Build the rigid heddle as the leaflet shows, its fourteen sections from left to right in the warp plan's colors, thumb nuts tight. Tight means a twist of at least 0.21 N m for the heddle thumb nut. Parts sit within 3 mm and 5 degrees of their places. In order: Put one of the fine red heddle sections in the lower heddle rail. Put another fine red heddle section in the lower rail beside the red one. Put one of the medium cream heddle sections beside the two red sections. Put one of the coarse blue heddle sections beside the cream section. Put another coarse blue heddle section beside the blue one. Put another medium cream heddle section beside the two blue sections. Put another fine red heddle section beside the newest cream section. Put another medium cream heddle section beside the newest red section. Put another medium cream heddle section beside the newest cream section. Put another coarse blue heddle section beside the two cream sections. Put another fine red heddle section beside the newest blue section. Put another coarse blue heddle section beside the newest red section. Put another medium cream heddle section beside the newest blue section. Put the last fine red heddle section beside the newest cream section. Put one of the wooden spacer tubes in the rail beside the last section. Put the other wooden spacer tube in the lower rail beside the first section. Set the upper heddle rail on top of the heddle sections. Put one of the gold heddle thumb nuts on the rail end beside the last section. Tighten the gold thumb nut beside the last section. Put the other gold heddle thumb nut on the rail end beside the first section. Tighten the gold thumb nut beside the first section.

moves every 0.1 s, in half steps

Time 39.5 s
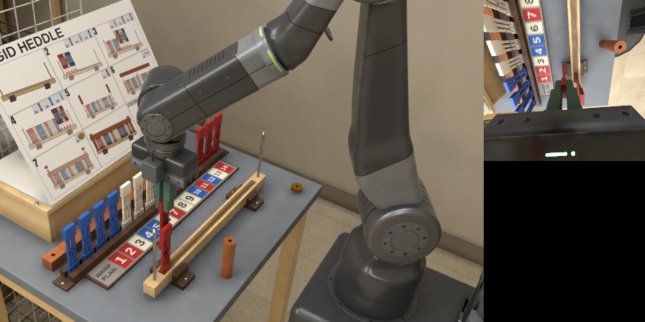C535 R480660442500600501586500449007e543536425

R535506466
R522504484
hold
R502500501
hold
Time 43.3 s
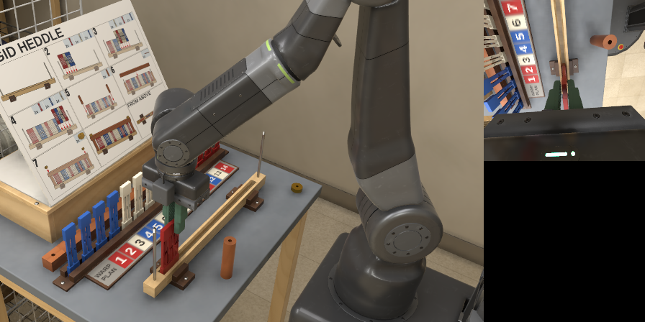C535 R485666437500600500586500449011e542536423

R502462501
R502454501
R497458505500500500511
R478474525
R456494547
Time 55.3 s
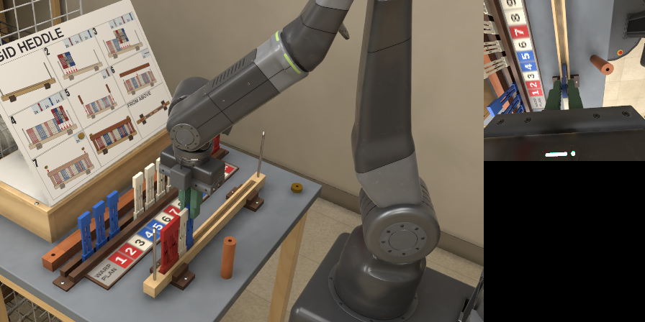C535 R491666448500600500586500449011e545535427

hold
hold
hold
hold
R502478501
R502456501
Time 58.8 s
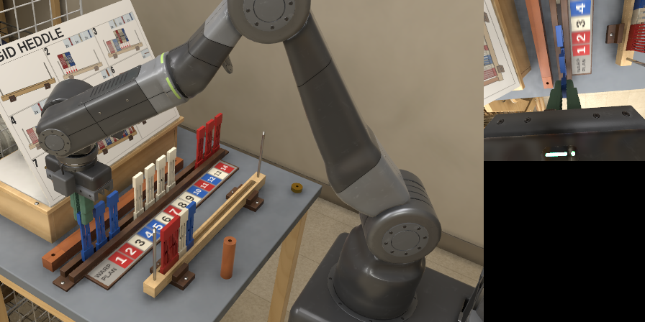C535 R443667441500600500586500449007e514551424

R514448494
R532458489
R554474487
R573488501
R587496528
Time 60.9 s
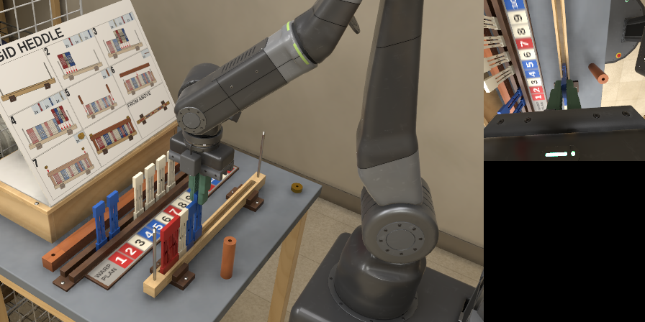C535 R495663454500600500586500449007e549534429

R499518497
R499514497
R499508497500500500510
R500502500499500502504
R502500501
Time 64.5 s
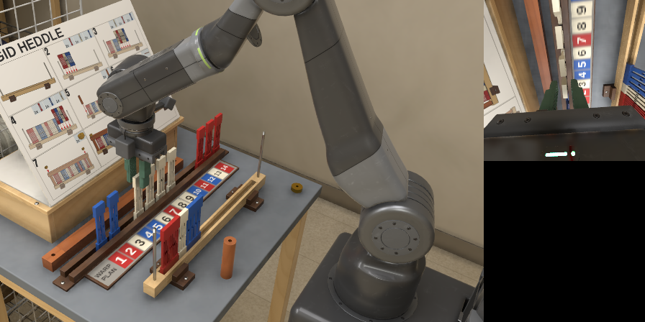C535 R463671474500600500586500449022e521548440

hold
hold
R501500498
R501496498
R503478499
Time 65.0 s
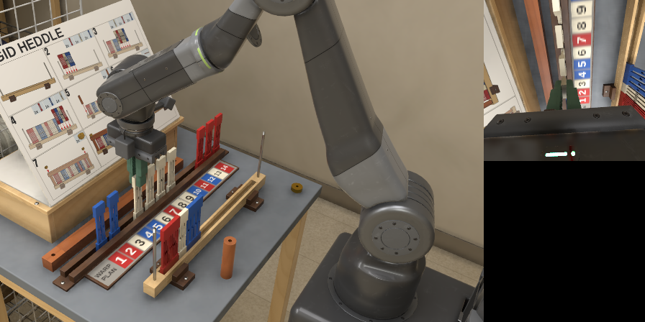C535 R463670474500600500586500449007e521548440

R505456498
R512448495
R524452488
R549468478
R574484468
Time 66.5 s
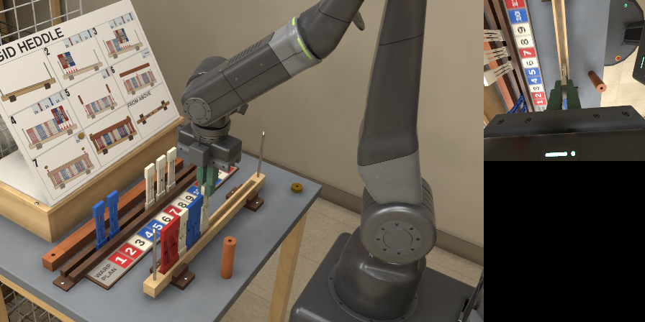C535 R498661459500600500586500449007e552533430

R500506500
R500514500
R501518498
R501518498
R501514498
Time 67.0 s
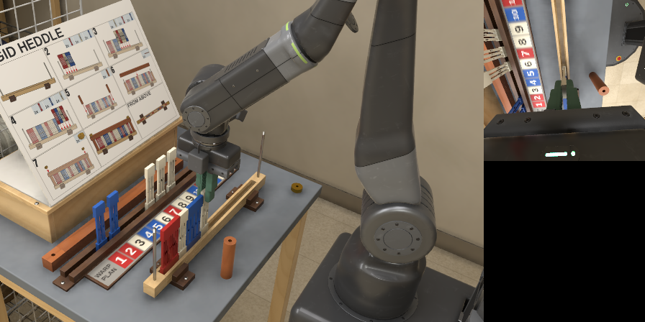C535 R498665459500600500586500449007e549534431

R501508498500500500510
R501504498500500500504
hold
hold
hold
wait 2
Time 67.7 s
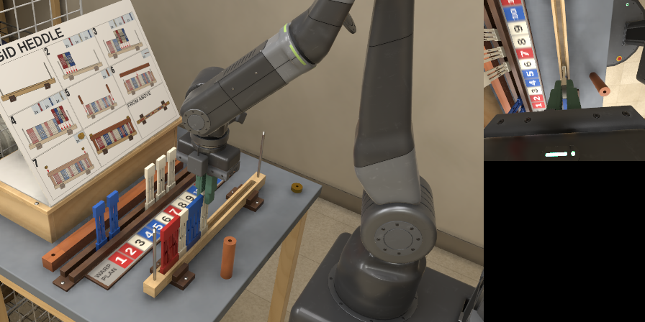C535 R498666459500600500586500449008e548535431

hold
hold
hold
R502480501
R502460501
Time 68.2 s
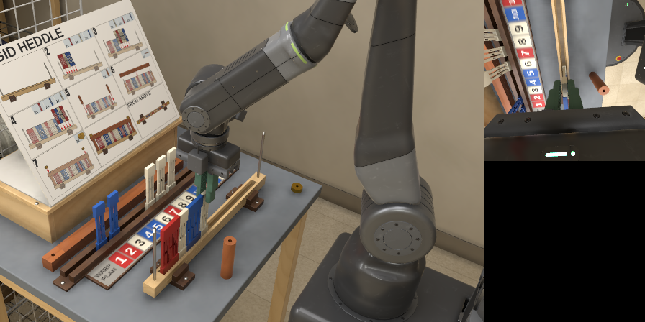C535 R498664459500600500586500449011e549534431

R500452500
R500456504500500500511
R498474535
R495492572
R492504595500500500500
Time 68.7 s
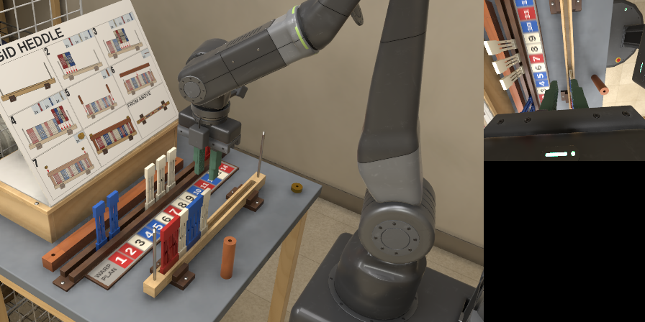C535 R497656466500600500586500449022e553533432

R490504603
R491504605
R491506605
R491506605
R491506605
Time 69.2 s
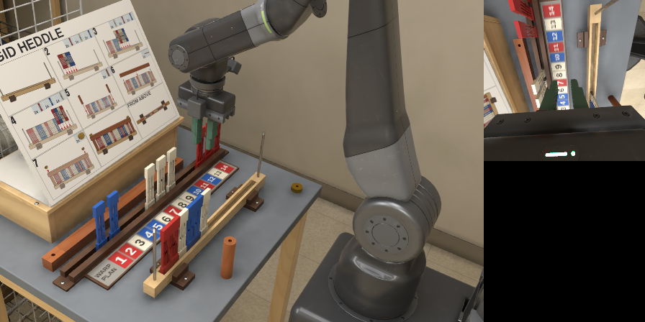C535 R494658497500600499586500449022e543538445

R492504604
R493504602
R494508591
R494514573
R496530547
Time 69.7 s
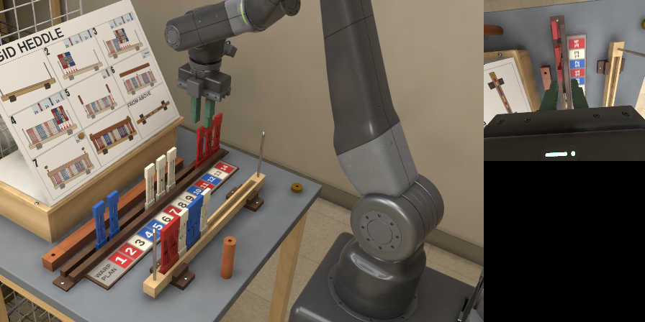C535 R492661521500600500586500449022e536545460

R500544522
R499546506
R500538500
R501522498
hold
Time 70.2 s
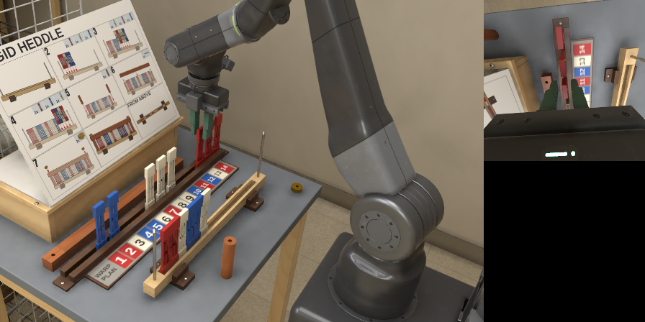C535 R492671523500600500586500449022e531550466

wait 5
R502498496
hold
hold
hold
R501500498500500500478
hold
hold
hold
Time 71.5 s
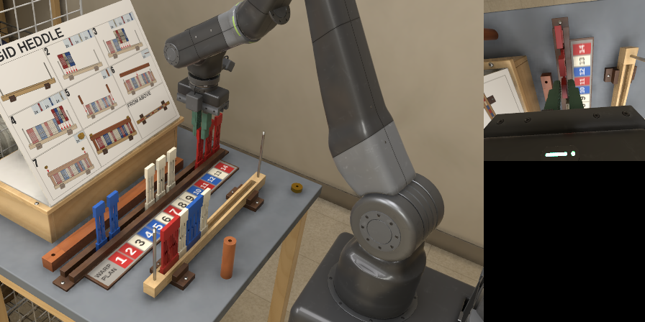C535 R492671523500600500586500449012e531550466

hold
hold
R501488498
R501470498
R505454496
R511448492
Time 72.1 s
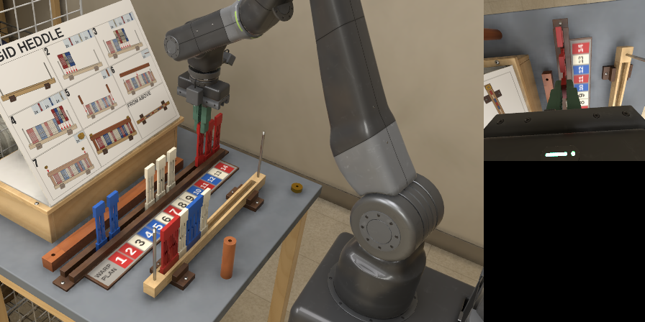C535 R492667523500600500586500449007e534548464

R522456482
R534474468
R533488445
R518494421
R502498404
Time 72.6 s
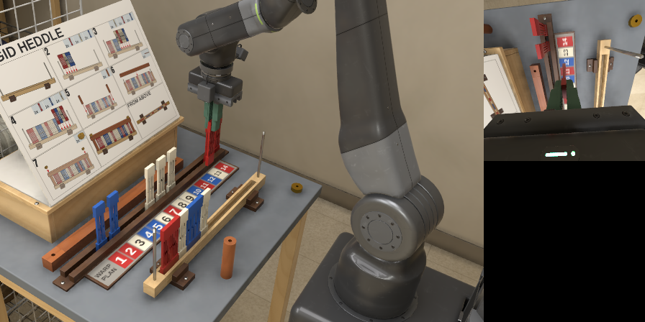C535 R498659511500600500586500449007e541541454

R489500398
R485498396
R484498395
R485498396
R489500398
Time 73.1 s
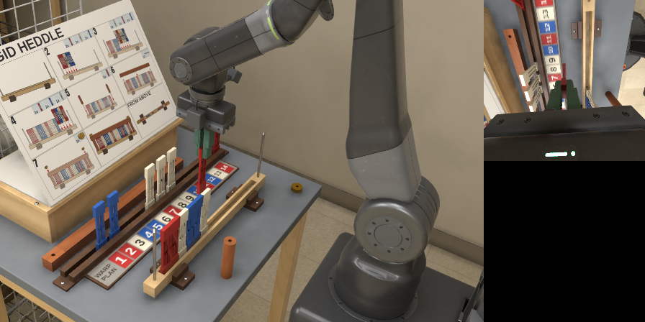C535 R495659484500600501586500449007e545536440

R504502408
R521506423
R533508443
R534508464
R526506480
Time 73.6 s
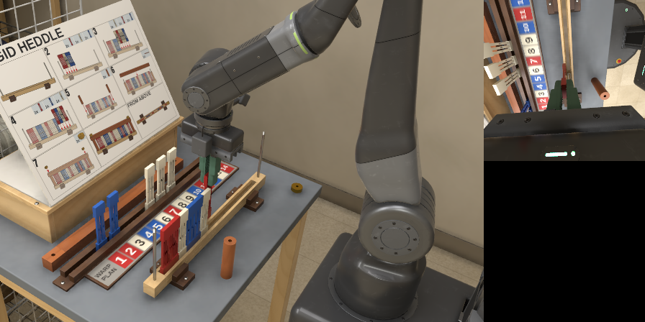C535 R500661466500600500586500449007e552534432

R513502493
hold
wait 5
R502500501
hold
hold
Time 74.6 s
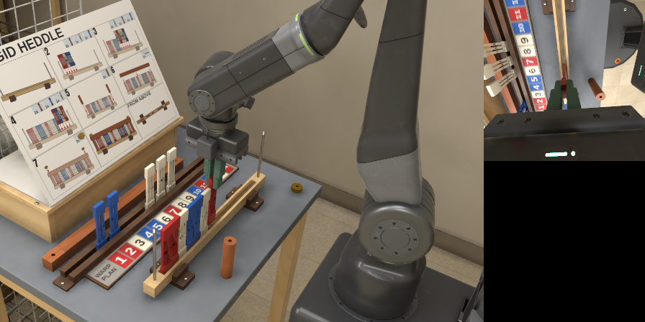C535 R501661465500600500586500449007e553533432

hold
R501506498
R501514498
R501518498
R499518497
R499514497
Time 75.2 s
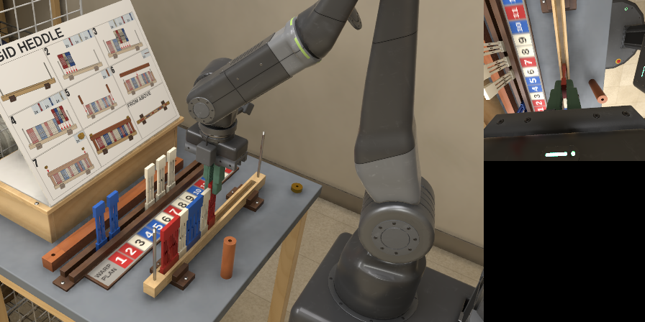C535 R501665464500600500586500449007e550534433

R501508498500500500510
R500504500500500500504
hold
hold
hold
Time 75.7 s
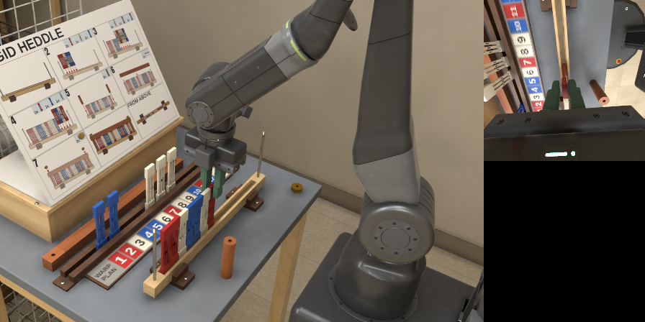C535 R501666464500600500586500449011e548535433

hold
hold
hold
R503482499
R503464499
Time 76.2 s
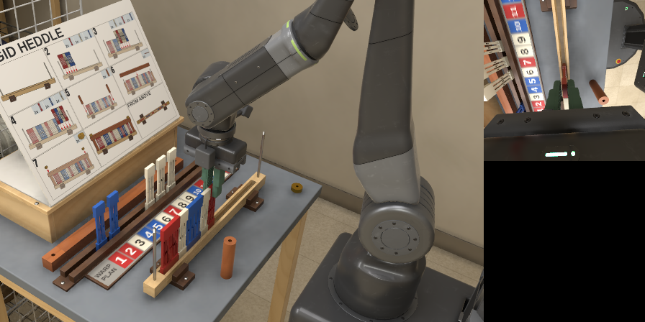C535 R501666464500600500586500449011e550534433

R503454499
R496458503500500500511
R472474515
R445492528
R425504538
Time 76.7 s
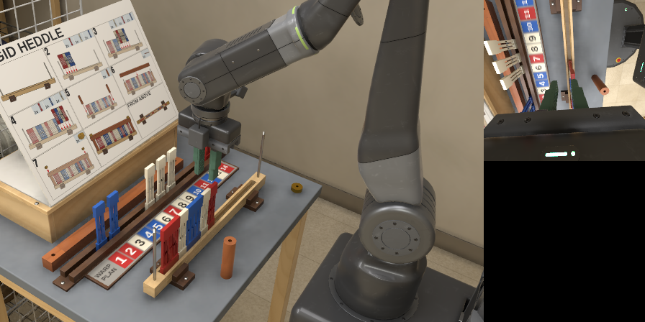C535 R497656466500600500586500449022e552534432

R417508545
R413510548
R414510546
R426512539
R443516529
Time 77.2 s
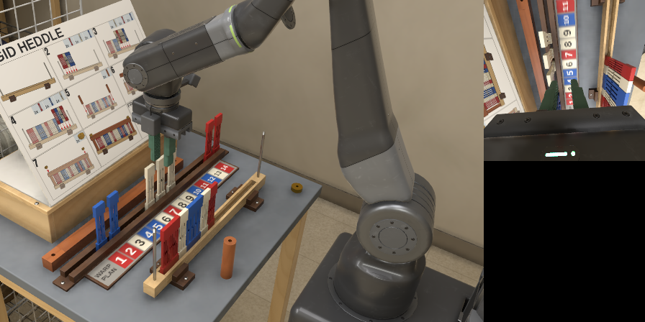C535 R473659479501600500586499449022e532542440

R466530519
R484544510
R496546503
R500538500
R503520499
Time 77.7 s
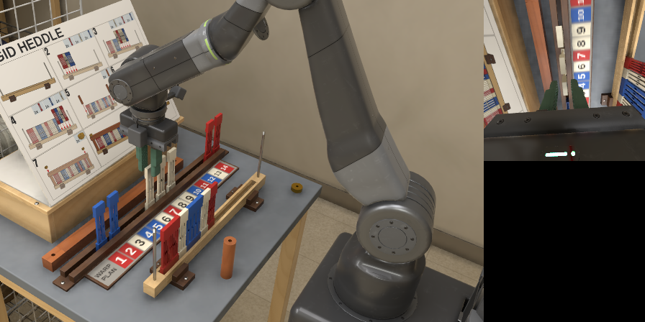C535 R467670482500600500586500449022e523547444

R503506499
hold
hold
R501498498500500500478
hold
hold
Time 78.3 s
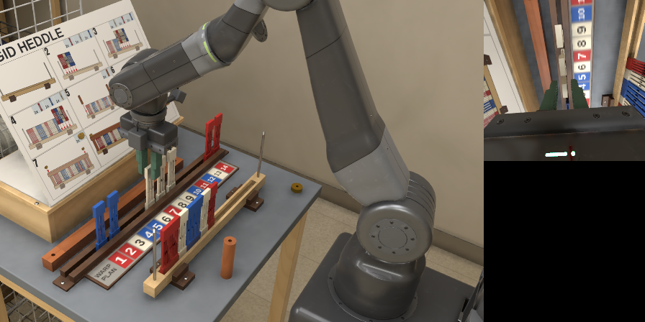C535 R467671482500600500586500449022e522548444

hold
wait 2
R502496501
R502482501
R503466499
R509452496
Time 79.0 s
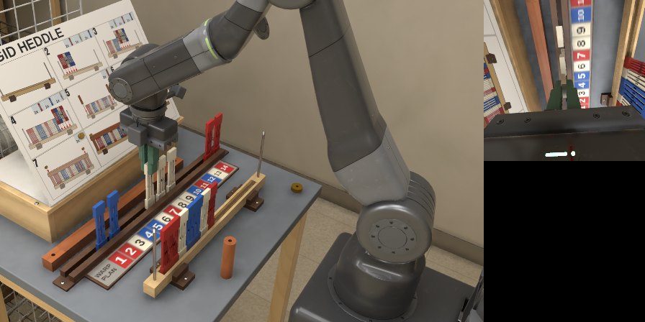C535 R467667482500600500586500449007e525546444

R515450492
R531464484
R549482478
R572492478
R589494480
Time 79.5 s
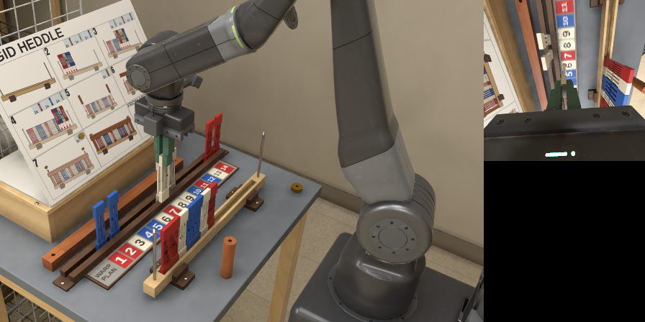C535 R478659478500600500586500449007e536540439

R594498483
R591502484500500500500
R580506480
R565508477
R549508478
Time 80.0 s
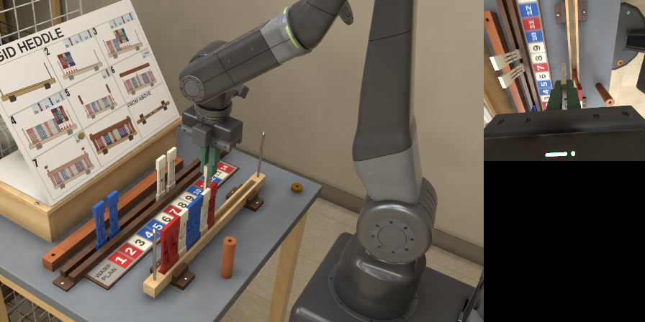C535 R500660473500600500586500449007e551534435

R535508480
R518504487
hold
hold
hold
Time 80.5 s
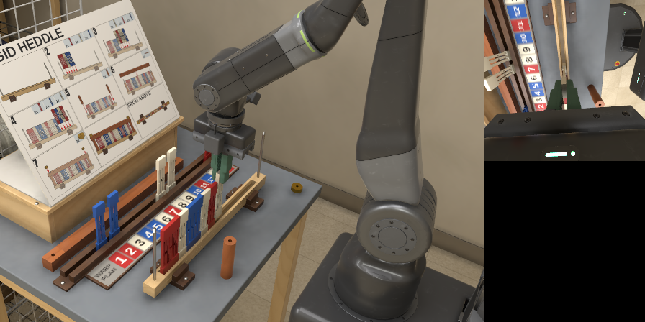C535 R504661470500600500586500449007e553533433

R500506500
R500512500
R499518497
R499518497
R500514496
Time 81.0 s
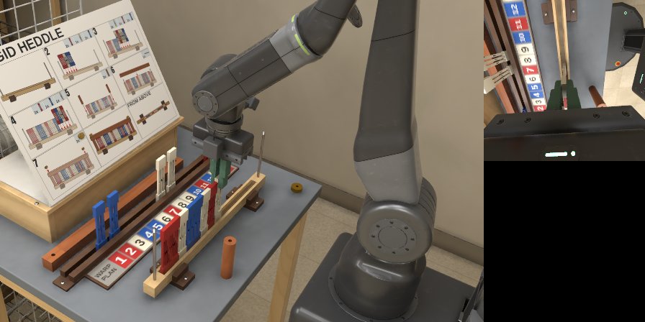C535 R504665470500600500586500449007e550534435

R501508498500500500510
R501504498500500500504
hold
hold
hold
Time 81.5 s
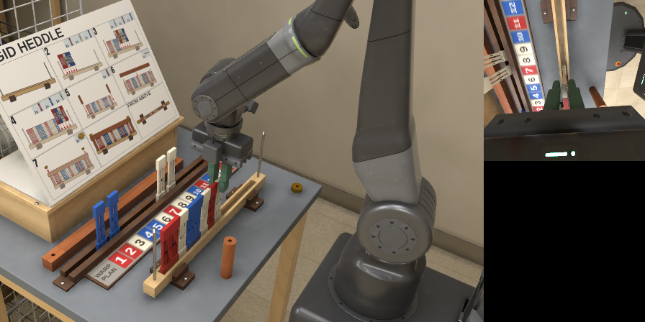C535 R504666469500600500586500449014e549535435

hold
hold
R502482501
R502464501
R501454498
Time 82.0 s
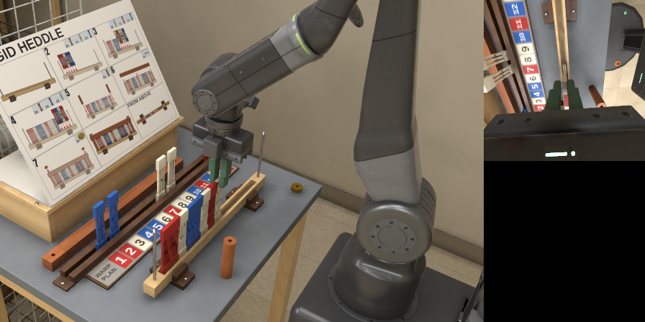C535 R504664470500600500586500449011e552534434

R497456501500500500511
R476474517
R450492533
R429504547500500500500
R419508553
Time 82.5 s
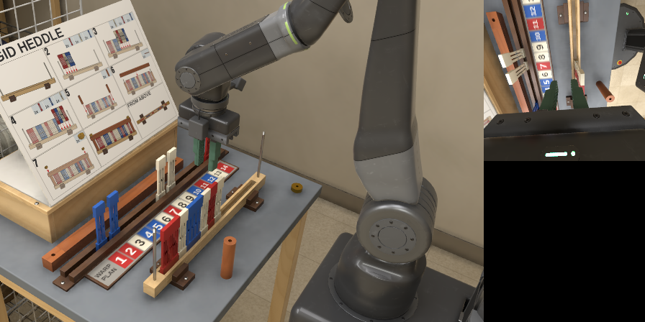C535 R494657476500600500586500449022e549535436

R418508555
R419508553
R430512545
R445518537
R467532521
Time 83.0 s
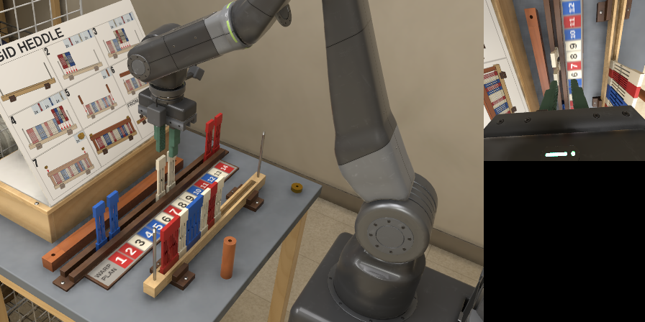C535 R475660489501600500586499449022e531543445

R486544511
R496546503
R500538500
R501520498
R503506499
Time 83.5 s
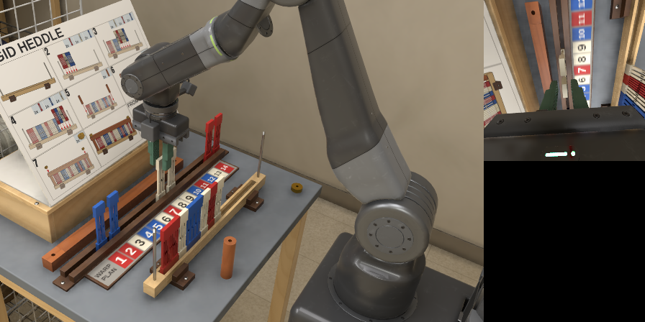C535 R472671490500600500586500449022e524547448

hold
hold
R501498498500500500478
hold
hold
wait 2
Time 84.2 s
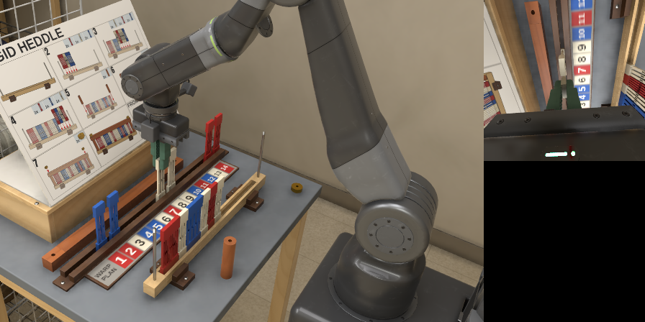C535 R472671490500600500586500449007e524547448

hold
R502494501
R502476501
R504458497
R513450493
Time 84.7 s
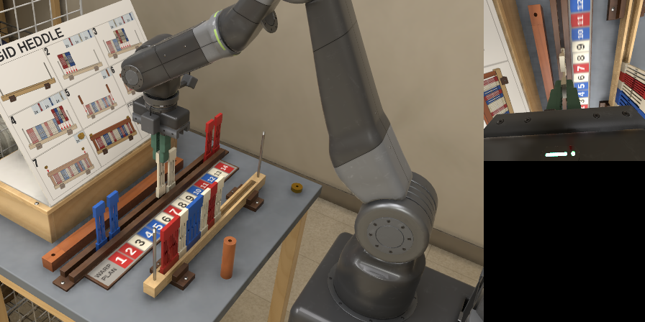C535 R473665490500600500586500449007e527546447

R524452488
R550468476
R575486466
R594496465
R601500468
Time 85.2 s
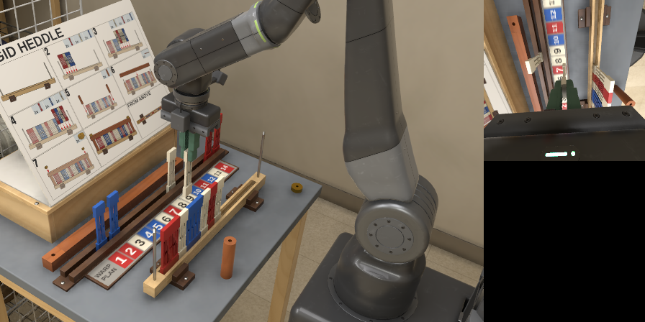C535 R487659484500600500586500449007e541538441

R594504469
R580508467
R560508470
R543508477
R523506485
